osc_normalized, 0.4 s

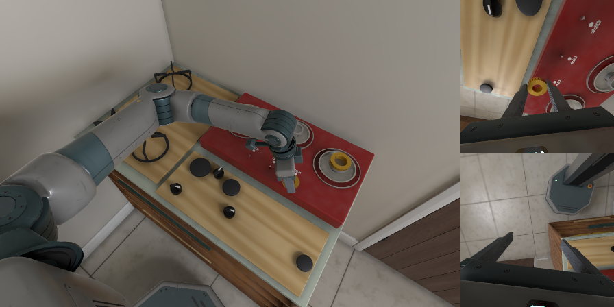R 361 -357 296, -1 0 -100, 0 100 0, 128. L 641 99 124, 21 -22 -95, 70 71 -1, 51. Base. Camera 256 -64 827, 36 43 -83, 77 -64 0

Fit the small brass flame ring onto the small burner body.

[0.000, 0.000, 0.000, 0.000, 0.000, 0.000, -1.00, 0.465, 0.360, 0.092, 0.000, 0.000, 0.000, 0.40, 0.000, 0.000, 0.000]
